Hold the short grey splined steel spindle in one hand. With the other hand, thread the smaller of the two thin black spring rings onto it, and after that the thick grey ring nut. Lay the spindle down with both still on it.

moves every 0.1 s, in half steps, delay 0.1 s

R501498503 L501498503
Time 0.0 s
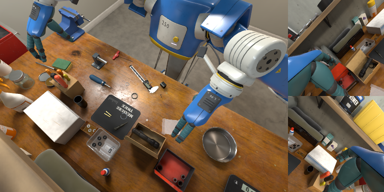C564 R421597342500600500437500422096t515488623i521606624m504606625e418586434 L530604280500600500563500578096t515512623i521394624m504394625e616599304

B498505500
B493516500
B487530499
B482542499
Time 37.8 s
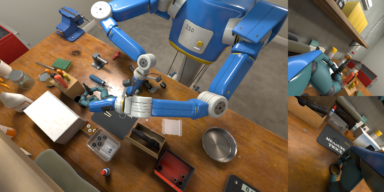C564 R485679335500600500425500434018t517523606i517569607m506544568e449615414 L445623314436522573575500566002t519466606i519443608m507455564e571643309

Rm500500497
Rm500500497
hold
Rt500505498m500501498
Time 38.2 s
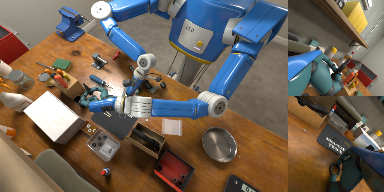C564 R485679335500600499425500434018t517523606i517569607m506544564e449615414 L445623314436522573575500566002t519466606i519443608m507455564e571643309

R502494501 L502496501497502497500t499497498
R502484501 L502496501491502495500
R497466501498500499500t500504499i501495498 L504496501486504491500
R490446503491502495500t500502499i500496498 L506496502481506487500
R481438506482504490500t500501499i500497499m500500501 L508494503475506485500
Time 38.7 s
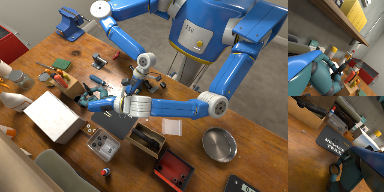C564 R484676335500600499425500434019t517524606i517570608m506545563e449613415 L445624314438528573577501564002t518466606i519443608m507455564e571640308

R470442509475506485500 L507494504474506485500
R461448510470508481500m500500502 L504496506472506484500
R459452509467508480500 L503496503472508482500
R457452508467508480500 L503496503470508481500
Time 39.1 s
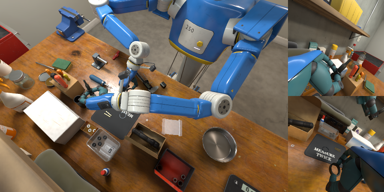C564 R479664336510598483422497438019t517524606i517570608m506545564e446608429 L446624314445548569580504560002t517466606i519443608m507455564e569633305

R459452509469508481500 L505496504470508481500
R459454509469508481500 L507496504472508484500
R461454510466508482500 L508496503472508484500
R461454508466508482500 L506498502472506482500
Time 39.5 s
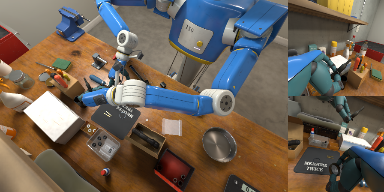C564 R469654337522588457417494444019t517524606i517570608m506545565e446604451 L447625315458570558584506554002t517466606i519443608m507455564e566622304

R461454508467508480500 L505496504472506482500
R461456508469508481500 L504496506472508484500
R461456508469508481500 L504498506472508484500
R462456506469508481500 L505498504472506482500
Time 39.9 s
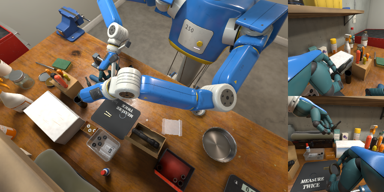C564 R460644338530571436413493451019t517524606i517570608m506545565e449602463 L447626315470585544588506548002t517466606i519443608m507455564e562614305

R462456506467508480500 L505498504472506482500
R464456507467508480500 L504498506472508482500
R463456509469508481500m500499501 L506498508472508482500
R462456506469508481500e509536524 L506500506472508484500
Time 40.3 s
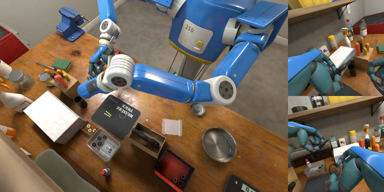C564 R453636339535552422410495457019t517524606i517570608m506545565e451602469 L448626315482594529590504543002t517466606i519443608m507455564e559609307

R463456504467508480500e509564522 L505500504474508485500e489484509
R468462500468508483500e508580513 L503498503477506486500e483470519
R475466492474508485500t500502499i501495498m500501499e505584498 L502498505481504487500
R486476478479506488500m500501498e501584477 L503496503484504490500t501497499i501505498
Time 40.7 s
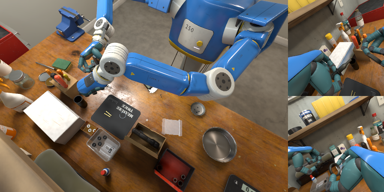C564 R445626339536528411407498462019t517524606i517570608m506544566e453612474 L449627315494599511593501538002t517466606i519443608m507455564e555603310

R501488466487504494500t499501500i500496499e498576461 L506498502487504494500t501498499m500500499
R513498462m500499500e497564459 L506500500491502495500
R515500469498502499500 Li500504498
R510498482m500500501
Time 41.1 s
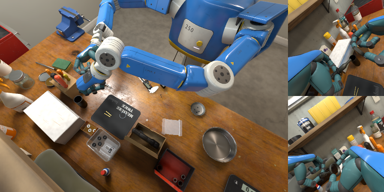C564 R443623333534517408406500465019t517523606i517570608m506545564e453627468 L449628315500600502593500535002t518466606i519443608m507455563e553600312

R506496494
hold
hold
hold
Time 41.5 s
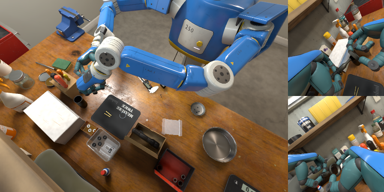C564 R444624331534517407406500466019t517523607i517570608m506544565e453630465 L449628315500600501593500536002t518466606i518443608m507455563e553599312

hold
R508502490
R511506480e502530475
R514506473e505544466
R513506468e507546462
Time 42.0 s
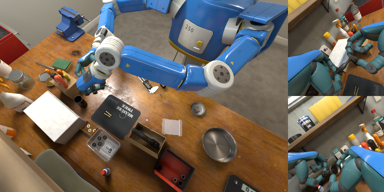C564 R445625329534517407406500466019t517523607i517570608m506545565e453632463 L449628315500600501593500536002t518466606i518443608m507455563e553599312

R514504471e507540462
R514502477e507532468
R510502482e508526477
R508502488e508524482 L504494501
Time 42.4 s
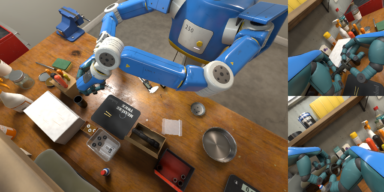C564 R447626322534517407406500466019t517523607i517570608m506545565e455642455 L449628315500600501593500536002t518466606i518443608m507455563e553599312

hold
R503498499
hold
hold
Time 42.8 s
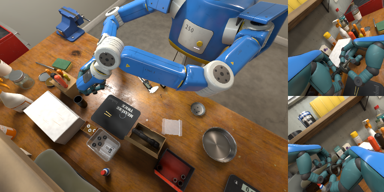C564 R447627321534517407406500466019t517523607i517570608m506545565e455644454 L449628315500600501593500536002t518466606i518443608m507455563e553599312

Rt500501499i500498499
Rt500501500i500499500
Rt500499500i500501500e505510498
Rt500496501i500503500
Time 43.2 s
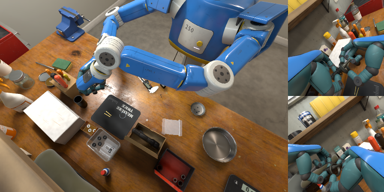C564 R447627321534517407406500466020t517523607i517570608m506545565e455644453 L449628315500600501593500536002t518466606i518443608m507455563e553599312

Rt498494501i500505500
Rt498493500i499507499m500499504
Rt499496499m500500506
Rt501499499i500502499m500499507
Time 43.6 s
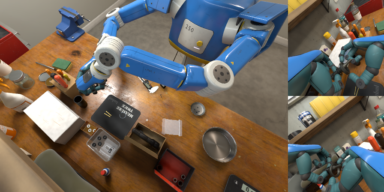C564 R447627321534517407406500466029t515517607i516576608m506544567e456645453 L449628315500600501593500536002t518466606i518443608m507455563e553599312

hold
Rm500500503e502506494
hold
hold
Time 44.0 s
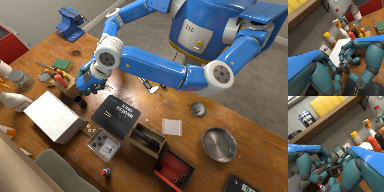C564 R447627321533517407406500466029t516517607i516577607m506544573e456645453 L449628315500600501593500536002t518466606i518443608m507455563e553599312

hold
R503496503 L504498501
R502496507
R501496511
R499494515
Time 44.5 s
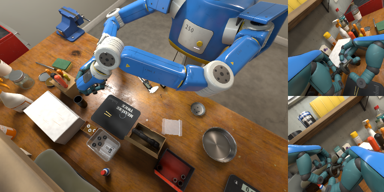C564 R447627322534517407406500466029t516517607i516577607m506544574e456645454 L449628315500600501593500536002t518466606i518443608m507455563e553599312

R498494518 L504496499
R495494521 L504498499
R495494521 L510504497499506502500t499498499m500500501
R495492521 L515512493497516501500
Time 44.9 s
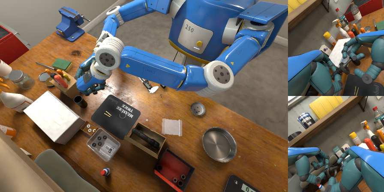C564 R446626326533517407406500466029t516517607i516577607m506544574e456643458 L450628315500600501594500535002t518466606i518443608m507455563e554600311

R497492522 L522522484497524501500
R497492522 L526530479497530501500
R495494521 L531536477496536501500
R495494521 L532536475496538501500t500497498i501505497
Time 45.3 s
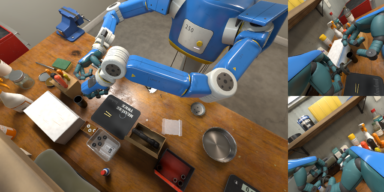C564 R445625330533517407406500466029t516517607i516577607m506544574e456641462 L453633312499600500598501520002t517466606i518443608m507455564e558604307

R495492521 L533538478496540501500t500496498i501506497m500500499
R497492522 L533540478496540501500t500495497
R497490522 L534540476496538501500t500494497i501507496
R494490523 L534540476496538501500t501493497i502508496
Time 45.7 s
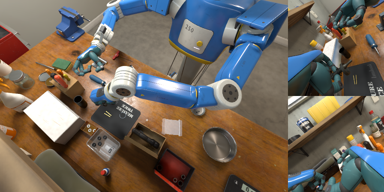C564 R443625335534517407406500466029t516517607i516577607m506544574e457638469 L460643306498600496599501488001t517466606i519444608m507455563e566613302

R495488521 L534540476496540501500t501493496i502509495
R495490521 L534540476496540501500
R495490521 L531540477496540501500
R495490521 L531542477494538500500
